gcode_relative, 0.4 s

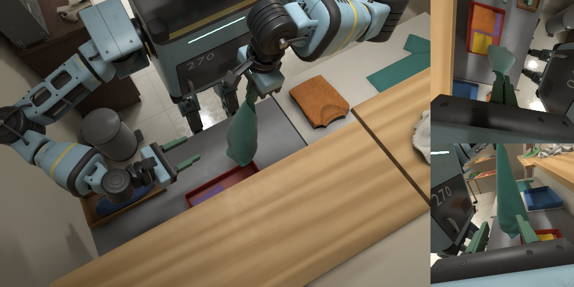R 328 -209 359, -12 95 -28, 99 13 0, 55. L 329 -19 479, 0 -12 -99, -100 1 -1, 2. Base. Camera 610 -234 1045, -35 13 -93, 47 88 -6

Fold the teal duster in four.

T2 G91 G1 X0.0 Y0.0 Z0.0 A0.0 B0.0 C0.0 S2.8
